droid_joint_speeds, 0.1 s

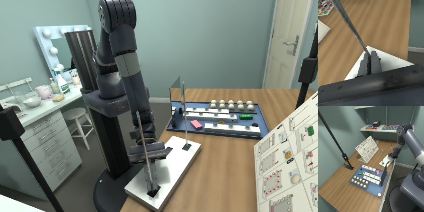R joints 16 67 99 29 -43 -8, 566 -223 47, 64 -53 -56, -64 -77 0, 5. Torso joints 580. Base. Camera 843 -413 454, -66 62 -43, 72 68 -12

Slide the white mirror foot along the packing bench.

[-0.05, -0.01, 0.09, 0.09, -0.08, 0.03, 1.00, 0.000, 0.000, 0.000, 0.00]
